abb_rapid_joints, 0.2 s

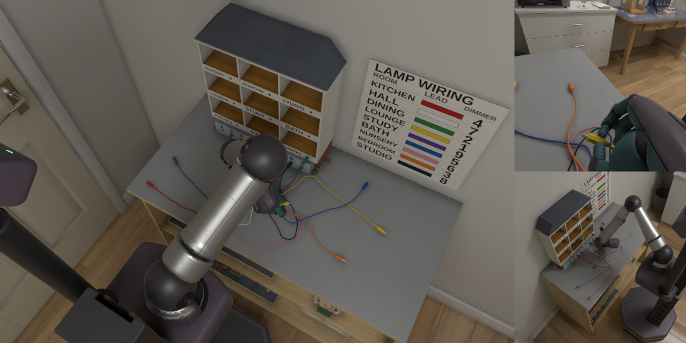R joints 16 58 38 104 109 -84 31, 467 -60 91, 34 -37 -87, -73 -68 0, 0, tips 18 36 106, 19 56 108, 7 45 62, -10 43 56, -22 41 51. Torso joints 734. Base. Camera -88 -370 1327, 43 30 -85, 51 -86 -5
MoveAbsJ [15.8,58.0,38.3,104.3,108.8,-83.8,31.1], vmax, fine, tool0;
g_MoveTo 0.0;
Set_thumb [17.6,35.8,106.1];
Set_index [18.8,56.2,108.4];
Set_middle [6.5,45.4,62.3];
Set_ring [-9.9,43.0,56.0];
Set_little [-21.7,41.3,51.1];
Set_torso [734.2];
Set_base [0.0,0.0,0.0];

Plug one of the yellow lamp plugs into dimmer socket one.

MoveAbsJ [6.2,59.9,40.9,103.9,107.5,-86.1,32.4], vmax, fine, tool0;
Set_thumb [19.9,54.4,94.6];
Set_index [22.5,37.3,94.9];
Set_ring [-10.0,42.4,56.2];
Set_little [-20.9,40.4,51.7];
